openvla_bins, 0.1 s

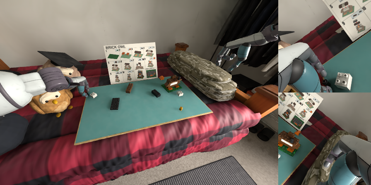R 481 -154 522, 0 74 67, -37 -62 69, 27, tips 21 25 153, 22 91 155, 9 55 93. L -363 -1 639, -2 64 77, 15 76 -63, 15, tips 21 -34 153, 23 -83 155, 9 -55 92. Camera 480, 0 -74 -68

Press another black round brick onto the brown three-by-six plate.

128 128 128 128 128 128 58 128 128 128 128 128 128 128 128 128 128 128 128 128 128 128 25 128 126 128 128 132 128 128 128 128
